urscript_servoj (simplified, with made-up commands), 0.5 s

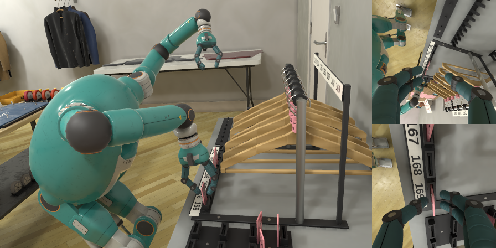R joints 124 84 -89 129 87 -74 72, 464 -210 36, 18 0 -98, 98 4 18, 21, tips 0 -20 145, 12 18 147, -12 18 147. L joints 124 120 -59 104 -40 96 47, 391 357 305, 16 -52 -84, 95 32 -1, 42, tips 0 30 145, 12 -29 147, -12 -29 146. Torso joints 304. Base. Camera 686 -1037 547, -28 90 -33, 96 26 -10
right: servoj([2.1631, 1.4588, -1.5604, 2.2586, 1.5136, -1.2990, 1.2534])
right: rq_move(213)
right: set_thumb([0.000, -0.020, 0.145])
right: set_index([0.012, 0.018, 0.147])
right: set_middle([-0.012, 0.018, 0.147])
left: servoj([2.1647, 2.1029, -1.0268, 1.8179, -0.6951, 1.6769, 0.8207])
left: rq_move(171)
left: set_thumb([0.000, 0.030, 0.145])
left: set_index([0.012, -0.029, 0.147])
left: set_middle([-0.012, -0.029, 0.146])
set_torso([0.304])
set_base([0.000, 0.000, 0.0000])

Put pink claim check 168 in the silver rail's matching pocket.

right: servoj([2.2422, 1.5694, -1.5465, 2.2750, 1.6093, -1.3460, 1.1939])
right: rq_move(211)
right: set_thumb([0.000, -0.019, 0.145])
right: set_index([0.012, 0.019, 0.147])
right: set_middle([-0.012, 0.019, 0.147])
left: servoj([2.1651, 2.1022, -1.0258, 1.8181, -0.6953, 1.6772, 0.8221])
left: rq_move(172)
left: set_index([0.012, -0.028, 0.147])
